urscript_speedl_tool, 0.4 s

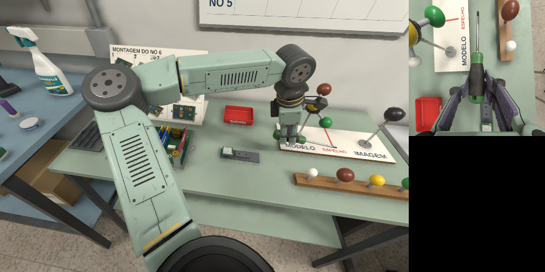R 265 399 397, 31 95 9, -20 16 -97, 33. Base. Head 9 46. Camera 529, 0 72 70, 100 0 0

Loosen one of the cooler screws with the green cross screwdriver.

speedl(in_tool([-0.060, -0.040, -0.069, 0.34, -0.56, 0.50]), a=5)
rq_move(252)
set_base([0.000, 0.000, 0.000])
set_head([0.00, 0.00])
